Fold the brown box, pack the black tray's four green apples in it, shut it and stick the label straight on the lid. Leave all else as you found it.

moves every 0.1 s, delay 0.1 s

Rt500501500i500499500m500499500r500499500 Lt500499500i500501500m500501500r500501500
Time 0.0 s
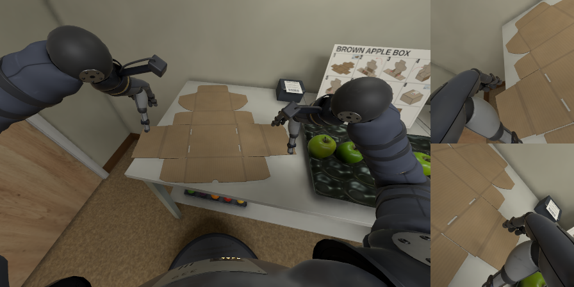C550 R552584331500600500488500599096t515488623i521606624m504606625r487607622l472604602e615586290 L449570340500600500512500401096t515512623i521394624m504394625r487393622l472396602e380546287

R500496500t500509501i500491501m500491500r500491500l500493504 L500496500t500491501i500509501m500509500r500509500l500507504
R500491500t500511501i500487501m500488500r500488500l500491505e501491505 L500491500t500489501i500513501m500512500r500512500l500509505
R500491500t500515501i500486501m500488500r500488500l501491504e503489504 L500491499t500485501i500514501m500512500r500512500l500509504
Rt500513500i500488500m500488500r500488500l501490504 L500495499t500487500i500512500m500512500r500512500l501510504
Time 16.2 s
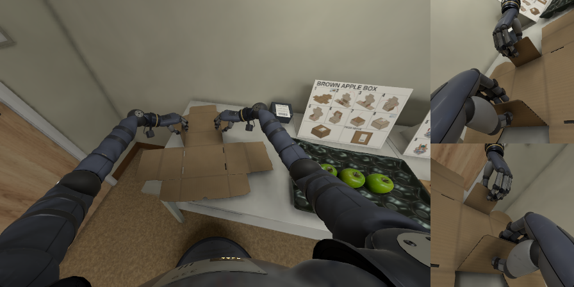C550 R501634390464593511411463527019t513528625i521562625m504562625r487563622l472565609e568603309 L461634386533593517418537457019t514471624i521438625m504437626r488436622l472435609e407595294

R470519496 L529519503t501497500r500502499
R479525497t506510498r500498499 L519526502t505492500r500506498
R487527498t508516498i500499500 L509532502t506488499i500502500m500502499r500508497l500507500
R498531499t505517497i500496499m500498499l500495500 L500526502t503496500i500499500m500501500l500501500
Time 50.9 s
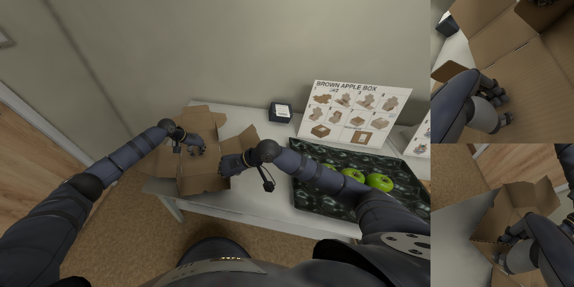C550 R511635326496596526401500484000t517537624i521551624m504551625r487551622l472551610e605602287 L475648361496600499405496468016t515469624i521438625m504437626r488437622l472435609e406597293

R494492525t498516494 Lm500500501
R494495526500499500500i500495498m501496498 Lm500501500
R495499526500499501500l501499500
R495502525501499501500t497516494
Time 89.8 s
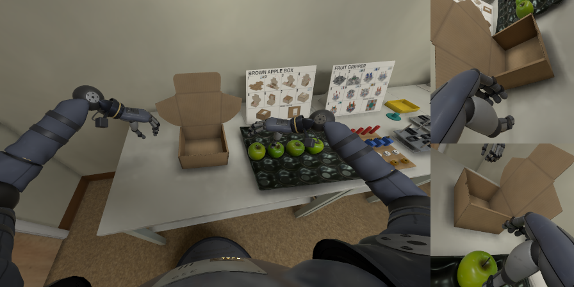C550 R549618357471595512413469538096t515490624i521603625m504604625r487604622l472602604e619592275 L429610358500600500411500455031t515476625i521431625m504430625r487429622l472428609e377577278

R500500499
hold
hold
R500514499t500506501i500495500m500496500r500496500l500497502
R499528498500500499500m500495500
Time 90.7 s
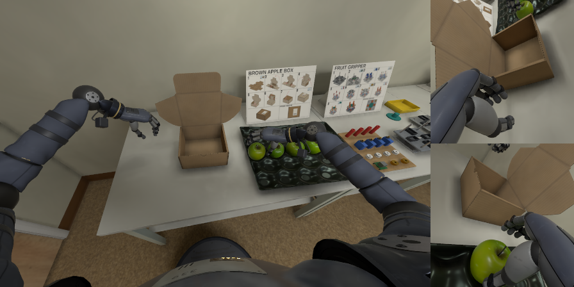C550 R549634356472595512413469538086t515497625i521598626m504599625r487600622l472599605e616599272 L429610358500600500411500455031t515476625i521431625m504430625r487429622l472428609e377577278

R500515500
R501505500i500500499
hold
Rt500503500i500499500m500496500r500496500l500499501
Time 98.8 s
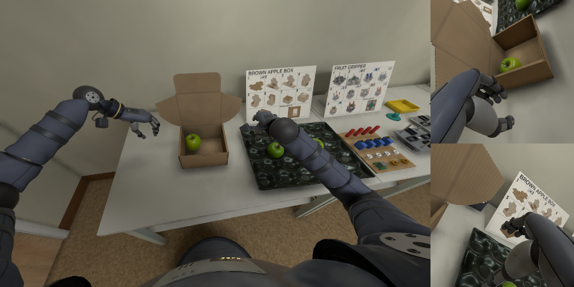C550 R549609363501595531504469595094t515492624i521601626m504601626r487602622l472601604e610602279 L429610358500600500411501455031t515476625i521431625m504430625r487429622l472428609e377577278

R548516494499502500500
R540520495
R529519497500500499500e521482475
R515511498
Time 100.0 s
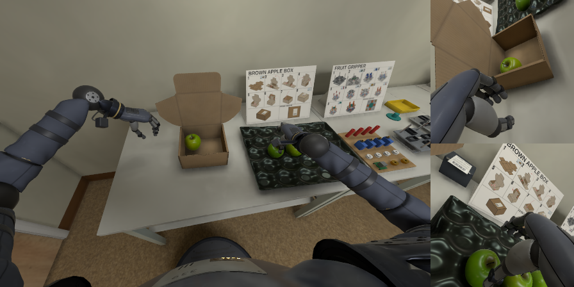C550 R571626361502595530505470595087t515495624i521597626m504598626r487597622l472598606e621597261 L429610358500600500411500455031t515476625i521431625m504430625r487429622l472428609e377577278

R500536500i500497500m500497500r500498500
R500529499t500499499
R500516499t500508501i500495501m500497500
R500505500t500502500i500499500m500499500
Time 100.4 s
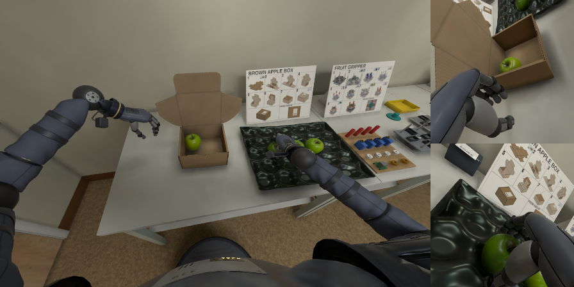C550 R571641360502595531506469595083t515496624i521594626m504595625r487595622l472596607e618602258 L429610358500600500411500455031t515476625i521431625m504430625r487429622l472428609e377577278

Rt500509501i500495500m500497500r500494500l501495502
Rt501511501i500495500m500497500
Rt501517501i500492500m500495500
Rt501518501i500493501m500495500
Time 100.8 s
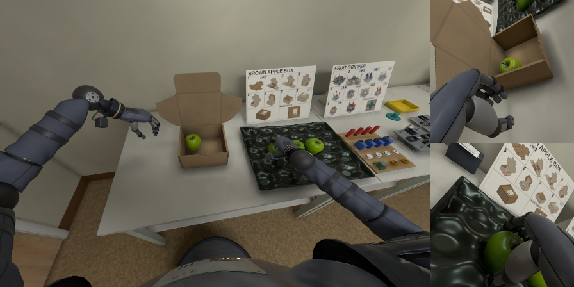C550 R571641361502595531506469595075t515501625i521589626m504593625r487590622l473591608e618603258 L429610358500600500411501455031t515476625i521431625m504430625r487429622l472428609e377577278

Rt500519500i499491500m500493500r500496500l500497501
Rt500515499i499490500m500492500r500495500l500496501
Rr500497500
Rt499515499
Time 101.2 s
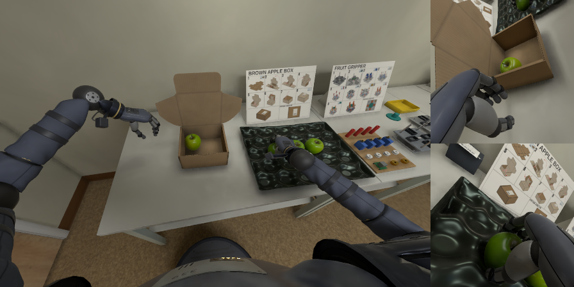C550 R571641361502595531506469595066t517508625i521587626m504590625r487588622l473587610e618603258 L429610358500600500411500455031t515476625i521431625m504430625r487429622l472428609e377577278

Rt499516498i500490499m500493499l500499499
R501499500
R501490500t499517498m500492499l500499500
R500477500e508488505
R499465500e510483509
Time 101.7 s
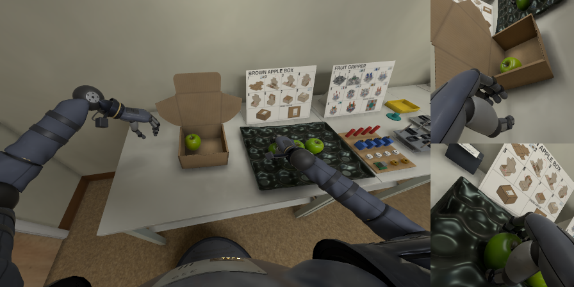C550 R571638360502595531506469595066t516507625i521585625m504590625r487587622l473586609e619600259 L429610358500600500411500455031t515476625i521431625m504430625r487429622l472428609e377577278

R499458499
R499453500
R497450501
R486453502
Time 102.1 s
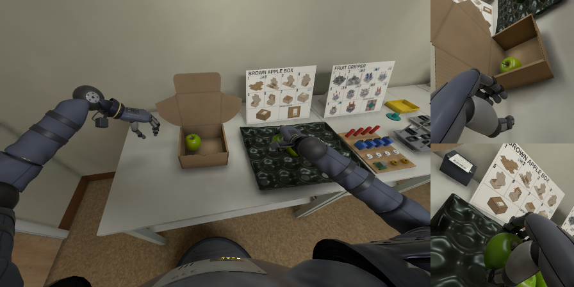C550 R570619361502595531506469595066t516507625i521585625m504589625r487587622l473585610e623593264 L429610358500600500411500455031t515476625i521431625m504430625r487429622l472428609e377577278

R473461504500499500500
R461475507500497500500
R453488509500497500500
R450495509500497500500
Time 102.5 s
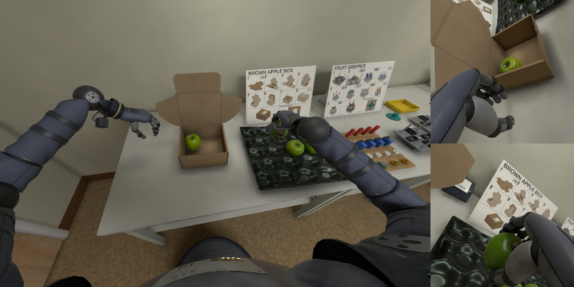C550 R557605363501595531503469595066t516507625i521585625m504589625r487587622l473585610e612599280 L429610358500600500411500455031t515476625i521431625m504430625r487429622l472428609e377577278

R450497509500496500500
R450498508500496500500e462511532
R449499508500497500500e461508530
R450499509501497500500
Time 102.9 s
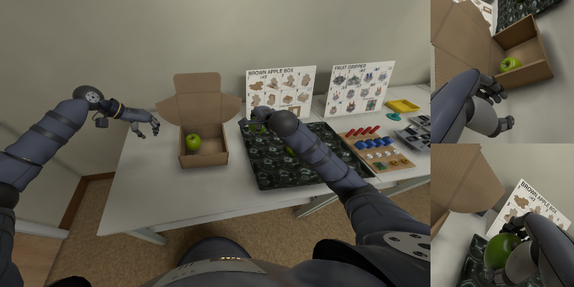C550 R534604367500595531498469595066t516507625i521585625m504589625r487587622l473585610e595604294 L429610358500600500411500455031t515476625i521431625m504430625r487429622l472428609e377577278

R450499509501497501500
R450499508500497501500
R450498508500497500500
R450498508500497500500
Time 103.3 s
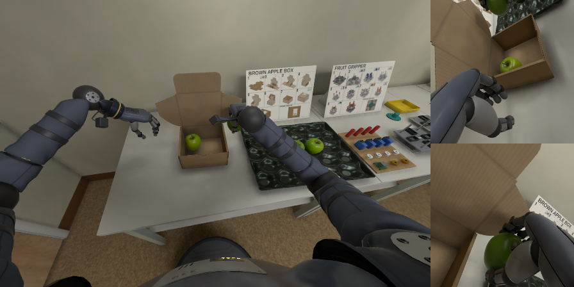C550 R512604371498595531494469595066t516507625i521585625m504589625r487587622l473585610e576606304 L429610358500600500411500455031t515476625i521431625m504430625r487429622l472428609e377577278

R453500507500497500500e464495515
R468510505501497500500
R485519503
R495515500
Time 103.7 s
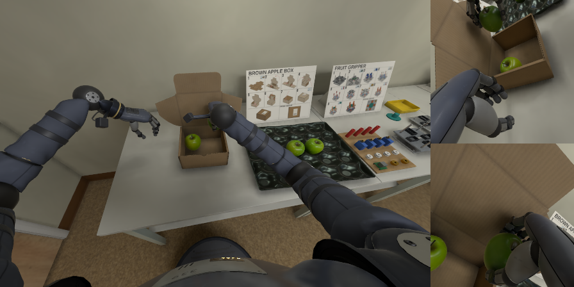C550 R495607374497595531490469595066t516507625i521585625m504589625r487587622l473585610e566606307 L429610358500600500411501455031t515476625i521431625m504430625r487429622l472428609e378577278

R500505499
hold
hold
R500512503
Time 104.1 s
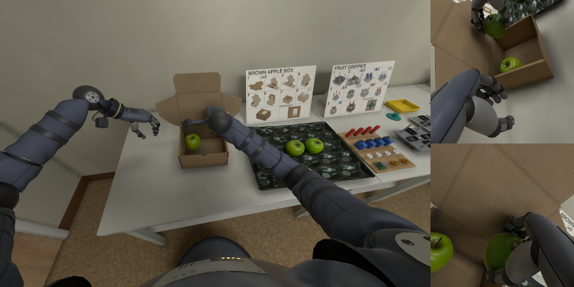C550 R494610374497595531490469594066t516507625i521585625m504589625r487587622l473585610e565607306 L429610358500600500411500455031t515476625i521431625m504430625r487429622l472428609e377577278

R500525505
R500534504
R500538503
R500537501e504509489
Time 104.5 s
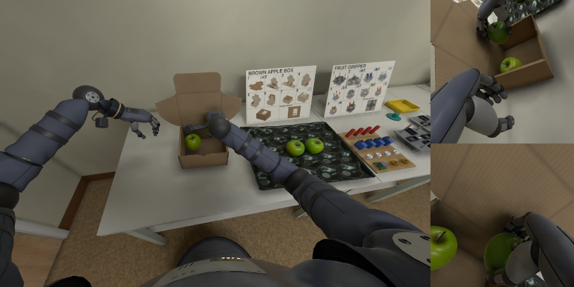C550 R494622376497595531490469595066t516507625i521585625m504589625r487587622l473585610e566612301 L429610358500600500411500455031t515476625i521431625m504430625r487429622l472428609e377577278

R500532499e503507491
R500524499e501507493
R500519499e500505495
R500515500
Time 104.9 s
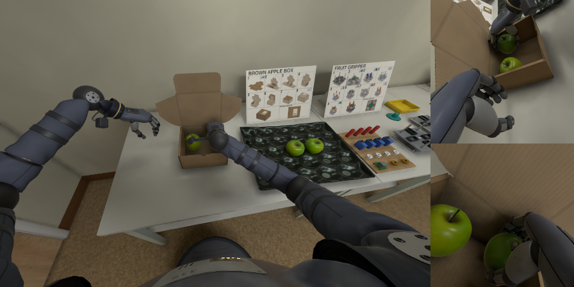C550 R494635376497595531490469594066t516507625i521585625m504589625r487587622l473585610e567614298 L429610358500600500411500455031t515476625i521431625m504430625r487429622l472428609e377577278

R500514500t500514500i499494500m500495500
R500508499t500505500i500498500m500498500r500499500
Rt500499500i500501500m500501500r500501500l500501500
Rt500498500i500502500m500502500r500503500l500502500
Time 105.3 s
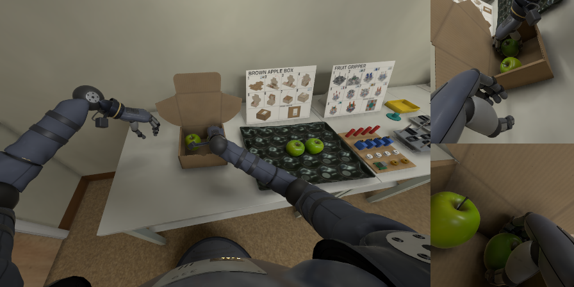C550 R494640376497595531490469594067t516506625i521586625m504590625r487587622l473585610e567615297 L429610358500600500411500455031t515476625i521431625m504430625r487429622l472428609e377577278

Rt500497500i500503500m500504500r500504500l500504500
Ri500503500r500504500
Rt500498500m500503500
Rt500499500m500503500r500501500
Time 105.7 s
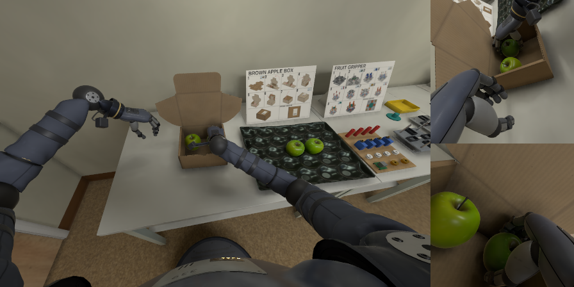C550 R494640376497595531490469594073t516503625i521589625m504592625r487592622l473588610e567615297 L429610358500600500411500455031t515476625i521431625m504430625r487429622l472428609e377577278

R500498501
R500488501m500503500
R500475500m500504499
R500464500
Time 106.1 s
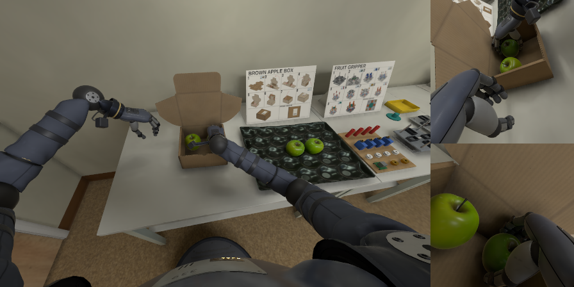C550 R494637376497595531490469594075t516502625i521590625m504593625r487592622l473588610e567614298 L429610358500600500411500455031t515476625i521431625m504430625r487429622l472428609e377577278

R501457500499501500500e498487515
R504452500e499484517
R510452499500502500500t500496500i500507500m500505500r500505500l500508497e501485515
R526466497500506500500t500489499i500514500m500510501r500512500l500511496e511491506
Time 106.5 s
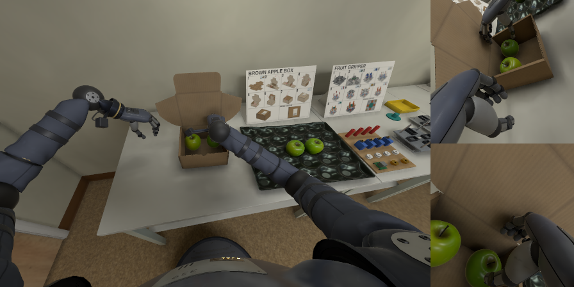C550 R495617376497595531491469595076t516502625i521590625m504596624r487592622l473588610e567608305 L429610358500600500411500455031t515476625i521431625m504430625r487429622l472428609e377577278

R543482495500510500500i500512500m500507501e523497497
R552494494500511500500t499493499i500506499l499508496
R553498494500512500500l499506497
R553499495500512499500
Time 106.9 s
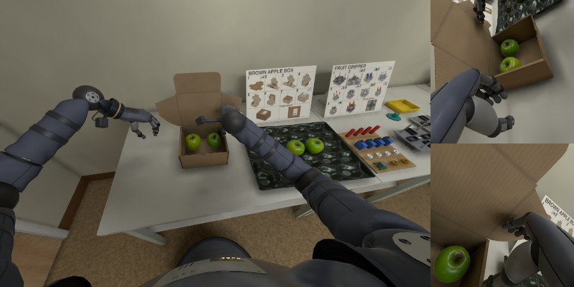C550 R514610374501595531505469595096t515491624i521602625m504604625r487604622l473599605e579608301 L429610358500600500411500455031t515476625i521431625m504430625r487429622l472428609e377577278

R552500495499512499500
R553500494499512500500e531496485
R553499494500512500500e532494484
R553499495500512500500e530494482
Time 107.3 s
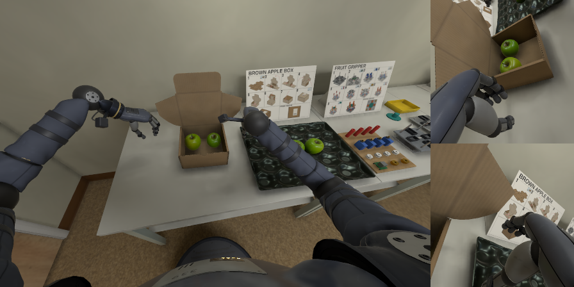C550 R538609371507595530523469592096t515491624i521603625m504604625r487604622l472603603e593607294 L429610358500600500411501455031t515476625i521431625m504430625r487429622l472428609e377577278

R552499495500512499500e528493482
R552499494500512499500
R553500494500512500500
R553500495500512500500
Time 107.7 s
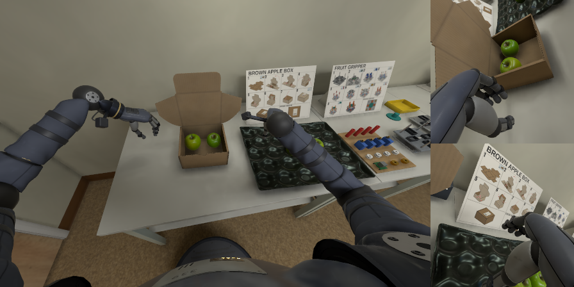C550 R562609368512595529539469587096t515491624i521603625m504604625r487604622l472603603e605604285 L429610358500600500411501455031t515476625i521431625m504430625r487429622l472428609e377577278

R552501495499511499500
R550508494499509499500e526487475
R548516494500506500500e527486470
R540520495e522488471
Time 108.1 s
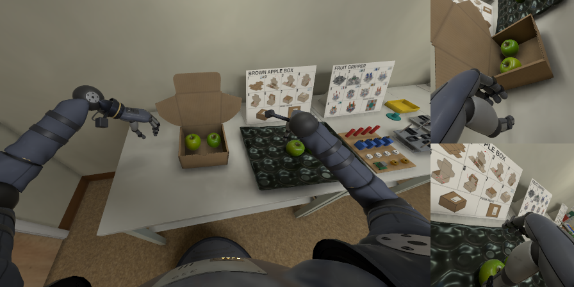C550 R585612366516595526552469580096t515491624i521603625m504604625r487604622l472603603e616598273 L429610358500600500411501455031t515476625i521431625m504430625r487429622l472428609e377577278

R529519497e515491478
R515511498
hold
hold
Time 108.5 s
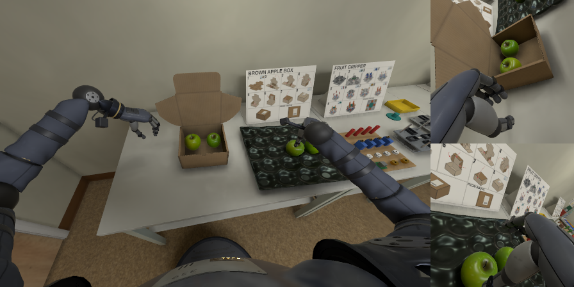C550 R595618365516595526553469579096t515491624i521603625m504604625r487604622l472603603e620595267 L429610358500600500411500455031t515476625i521431625m504430625r487429622l472428609e377577278

hold
R500515501t500507501i500494501m500496500r501496500l500498501
R501530501i500493501m500495500l500497502
R501537501500500499500m500495500r500496500
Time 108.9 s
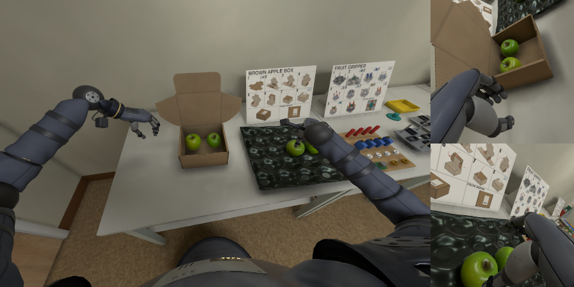C550 R595623365516595526553469579092t515494624i521600625m504602625r487602622l472602604e619598266 L429610358500600500411500455031t515476625i521431625m504430625r487429622l472428609e377577278

R500538501m500495500r500496500l500498501
R499535500t500505501i500498500m500499500l500497501
R500528500t500500499i500500499m500498500e495507496
R500515500t500505500i500498500
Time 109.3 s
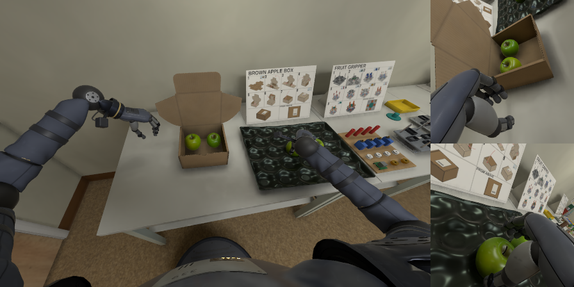C550 R595638365517595526552469579082t515499625i521595626m504598625r488597622l473596606e616603263 L429610358500600500411500455031t515476625i521431625m504430625r487429622l472428609e377577278

Rt500497499i500501500
R500502500
R501502500t501504500i500496500m500496500r500496500l500495502
Rt501505500m500495500l500494502
Rm500495500r500496500l500494501
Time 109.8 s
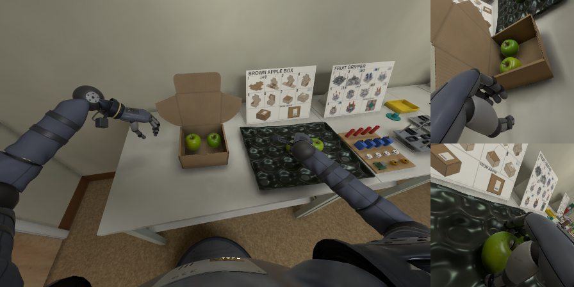C550 R595640365517595526552469579079t514500624i521593626m504595625r488595622l473591608e616603263 L429610358500600500411501455031t515476625i521431625m504430625r487429622l472428609e377577278

Rt501506500i500495500m500501500r500496500l500496500
Rt501506500i500501500m500501500r500496500l499496500
Rt501506500i500501500r500495500l499495500
Rt501507501r500495500l500495500
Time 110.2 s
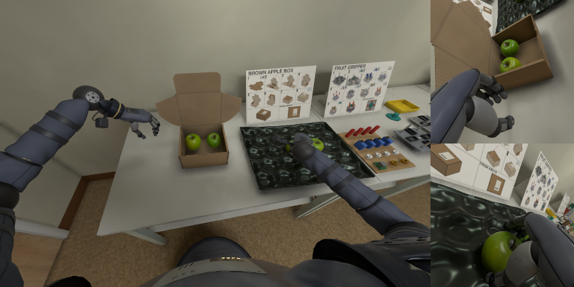C550 R595640365517595526552469580076t514503624i521592625m504595625r488591622l472585609e616603263 L429610358500600500411501455031t515476625i521431625m504430625r487429622l472428609e377577278

Rt501507501r500501500l500495500
Rr500501500l500495500
Rt501506500l500495500
Rt501500500l500497500
Rt502508500i499495500m500497500r500499500l500513500
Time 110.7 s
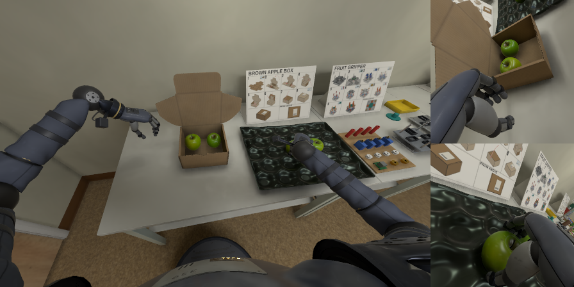C550 R595640365517595526552469580075t514504624i521593625m504595625r487592622l472577609e616603263 L429610358500600500411501455031t515476625i521431625m504430625r487429622l472428609e377577278

Rt502516500i499491501m500495500r500498500
Rt502523499i499489501m500494500r500497500
Rt502521499l501501500
Rt501521499i500488500m500493500r500497500
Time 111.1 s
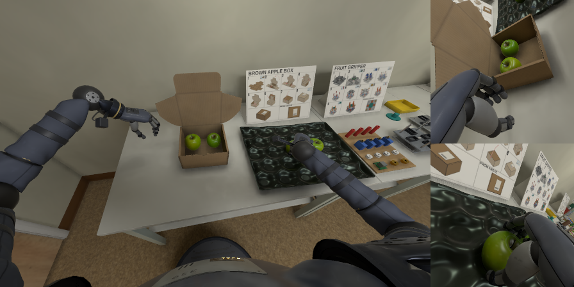C550 R596641365517595526552469579071t515507624i521591626m504594625r487591622l472589609e616603263 L429610358500600500411501455031t515476625i521431625m504430625r487429622l472428609e377577278

R500499501
R500488501
R500475500t501521498r500497500
R500463500
R500455500
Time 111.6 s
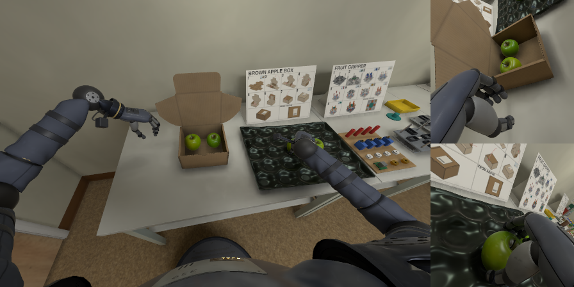C550 R595634365517595526552469579070t515506625i521590626m504593625r487590622l473589609e618600264 L429610358500600500411500455031t515476625i521431625m504430625r487429622l472428609e377577278

R499449500e509483512
R496448499500498500500e508482513
R485455498500492500500e506485511
R475465496500487500500t499521498r501497500e504488508
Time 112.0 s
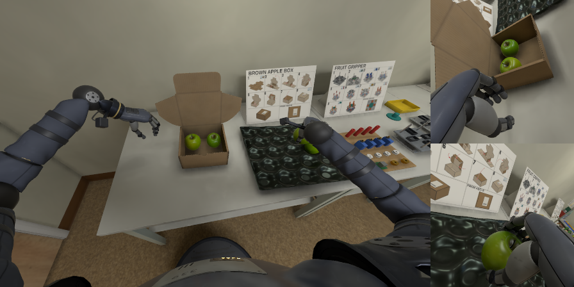C550 R594612365516595527550469581070t515507624i521590626m504593625r487590622l473589609e621593269 L429610358500600500411500455031t515476625i521431625m504430625r487429622l472428609e377577278

R469480495500484500500e503493504
R466492495500482500500
R465498496500481500500
R466499496500481500500
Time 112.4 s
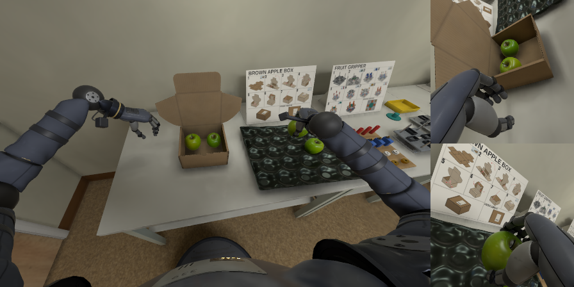C550 R579605363510595530528469591070t514507624i521590626m504593625r488590622l473589609e622592271 L429610358500600500411500455031t515476625i521431625m504430625r487429622l472428609e377577278

R465500495500482500500
R465499495500482500500
R465498496500481501500
R465499496500481501500
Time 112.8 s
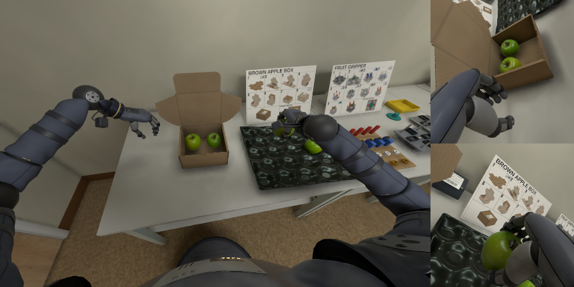C550 R564605361501595531501469595070t514507624i521590626m504593625r488590622l473589609e620592273 L429610358500600500411500455031t515476625i521431625m504430625r487429622l472428609e377577278

R465499495500482500500
R465499495500482500500
R465499496500481501500
R466499496500481501500
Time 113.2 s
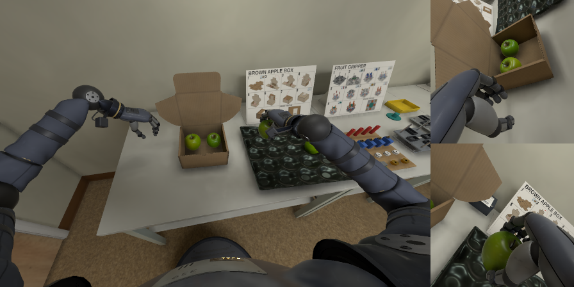C550 R547604360492595530474469592070t514507624i521590626m504593625r488590622l473589609e618594277 L429610358500600500411500455031t515476625i521431625m504430625r487429622l472428609e377577278

R466499496500482500500
R465499496500482500500
R465499496500481501500
R466499496500482501500
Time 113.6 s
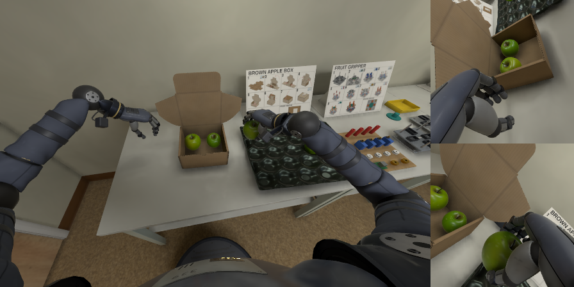C550 R532604358484595526449469580070t514507624i521590626m504593625r488590622l473589609e613596284 L429610358500600500411500455031t515476625i521431625m504430625r487429622l472428609e377577278

R465498496500482500500
R465498496500481500500
R465499496500481501500
R465499496500482501500
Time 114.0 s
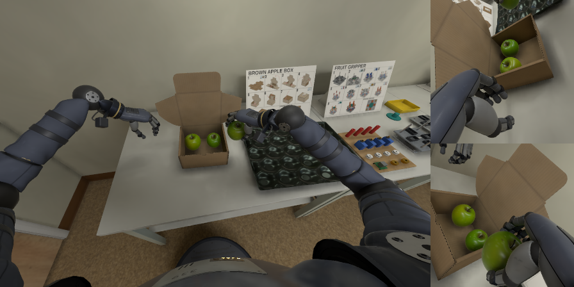C550 R516604356477595520428469563070t514507624i521590626m504593625r488590622l473589609e605597292 L429610358500600500411500455031t515476625i521431625m504430625r487429622l472428609e377577278

R466498496501482500500
R466498496501482500500
R465499497500482500500
R465499497500482500500
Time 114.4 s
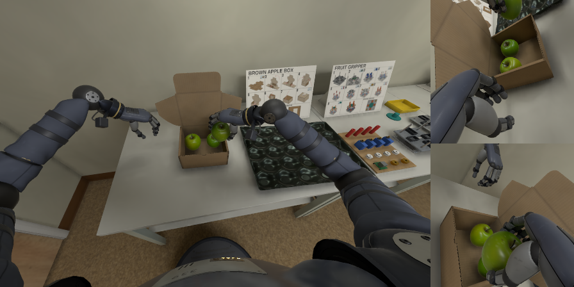C550 R500604354472595514414469540070t514507624i521590626m504593625r488590622l473589609e594597302 L429610358500600500411500455031t515476625i521431625m504430625r487429622l472428609e377577278

R465499496500482501500
R465499496500482501500
R465498496500482500500
R466500497500483500500
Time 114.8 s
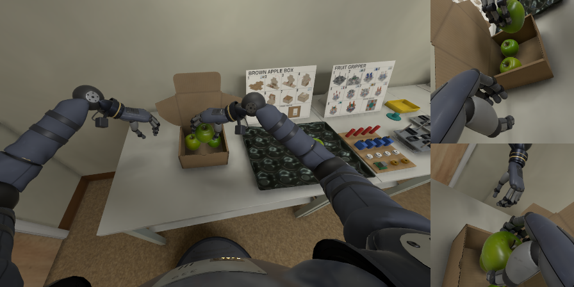C550 R484604352469595505406469514070t514507624i521590626m504593625r488590622l473589609e580596310 L429610358500600500411500455031t515476625i521431625m504430625r487429622l472428609e377577278

R476511498500487500500
R488520498500493500500
R496515499
hold
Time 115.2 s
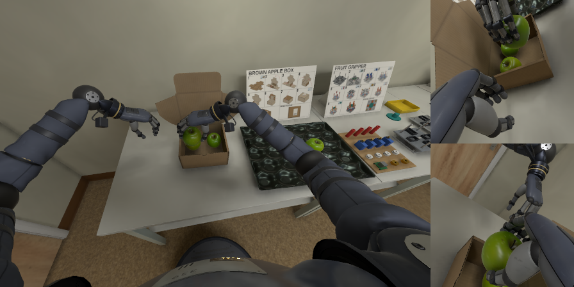C550 R475610351470595499405470499070t514507624i521590626m504593625r488590622l473589609e573598312 L429610358500600500411500455031t515476625i521431625m504430625r487429622l472428609e377577278

hold
hold
hold
hold
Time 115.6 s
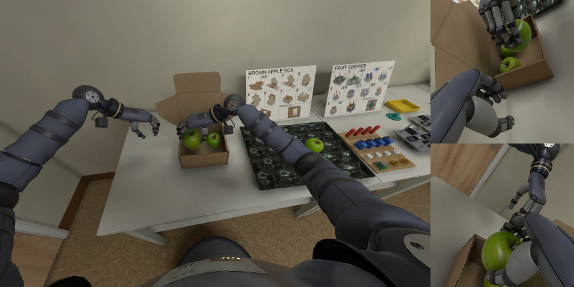C550 R475610351469595500405469499070t514507624i521590626m504593625r488590622l473589609e573598312 L429610358500600500411500455031t515476625i521431625m504430625r487429622l472428609e377577278

hold
R501498500
hold
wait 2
R500512499
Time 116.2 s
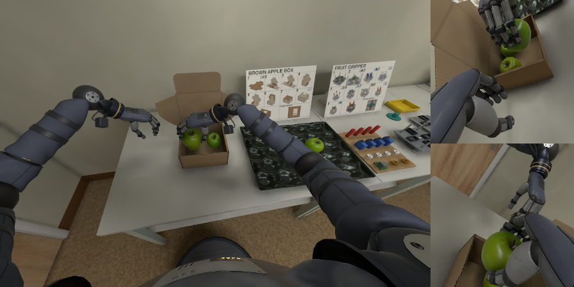C550 R475610351469595500405469499070t514507624i521590626m504593625r488590622l473589609e573598312 L429610358500600500411500455031t515476625i521431625m504430625r487429622l472428609e377577278

R500525499500499500500
R500534500
R501538500
R501537499
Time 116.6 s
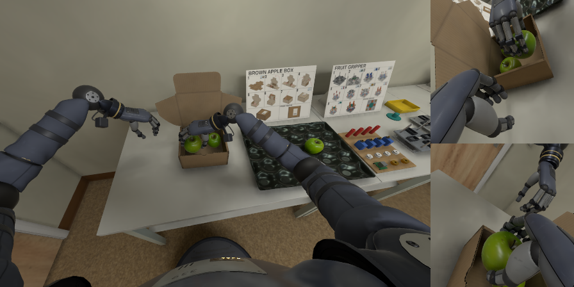C550 R475624351469595499405469498070t514507624i521590626m504593625r488590622l473589609e573603307 L429610358500600500411500455031t515476625i521431625m504430625r487429622l472428609e377577278

R500531500
R500523500
R500518500
R500515500
